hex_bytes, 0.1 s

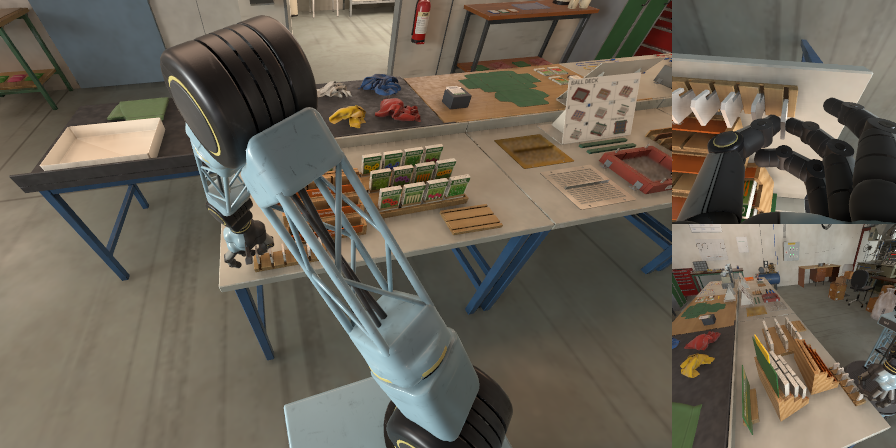R -257 773 604, 0 97 25, -97 5 -22, 2, tips 0 -15 176, 30 60 178, 0 10 174, -30 -25 145. Base. Camera 858, 0 73 68, 100 0 0

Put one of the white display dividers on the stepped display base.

7AD7C2706800800800FFF800800800800800800800800800800800800800800800
